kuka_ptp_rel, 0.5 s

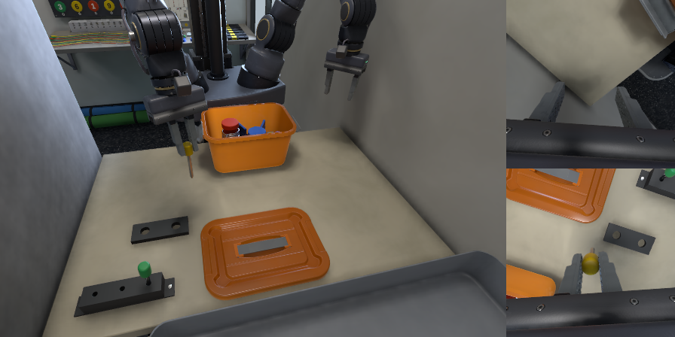R joints -12 30 -9 94 -18 46 -3, 532 -190 220, 20 6 -98, 29 -96 0, 20. L joints 13 10 3 118 -26 51 -48, 360 302 207, 0 0 -100, -81 -59 0, 65. Torso joints 526. Base. Camera 1025 -209 557, -72 25 -64, 32 95 1

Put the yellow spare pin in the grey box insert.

R: PTP_REL {A1 -11.70, A2 -6.81, A3 7.10, A4 11.38, A5 -2.23, A6 1.56, A7 0.62}
R: GRIP(0.0)
